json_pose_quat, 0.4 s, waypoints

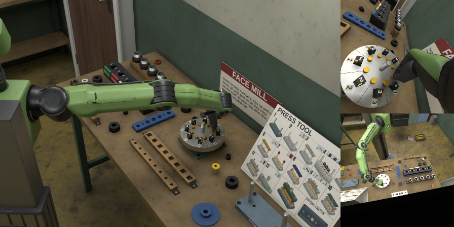R 357 -700 891, 2 -11 -99, 96 27 -1, 0, tips 14 41 125, 17 51 125, 6 43 71, -10 41 63. Base. Camera -1043 -579 2063, 78 3 -62, 4 -100 -1
{"arm": {"position": [0.357, -0.700, 0.891], "rotation": [0.042, 0.603, 0.796, -0.035], "gripper": 0.000, "thumb": [0.014, 0.041, 0.125], "index": [0.017, 0.051, 0.125], "middle": [0.006, 0.043, 0.071], "ring": [-0.010, 0.041, 0.063]}, "base": [0.000, 0.000, 0.000]}

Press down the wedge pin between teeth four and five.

{"arm": {"position": [0.353, -0.698, 0.882], "rotation": [0.045, 0.607, 0.792, -0.036], "thumb": [0.016, 0.047, 0.123], "index": [0.018, 0.046, 0.124], "middle": [0.006, 0.043, 0.069], "ring": [-0.010, 0.041, 0.061]}}
